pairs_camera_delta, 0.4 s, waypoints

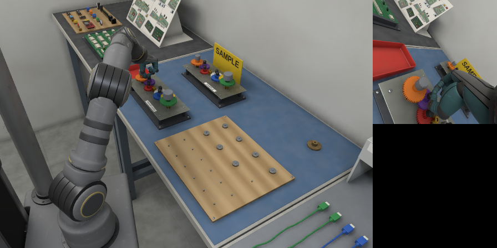R -134 -172 1146, -1 77 64, 67 -47 57, 0, tips 14 33 89, 16 42 89, 5 37 57. Base. Camera 669, 1 -77 -64

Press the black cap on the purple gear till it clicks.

position x=+0 y=-7 z=-6 rotation rx=-0.6 ry=+0.1 rz=+0.0 thumb thumb_x=+1 thumb_y=+2 thumb_z=+1 index index_x=+0 index_y=-2 index_z=+1 middle middle_x=+0 middle_y=+0 middle_z=+0 | base forward=+0 left=+0 turn_left=+0.0
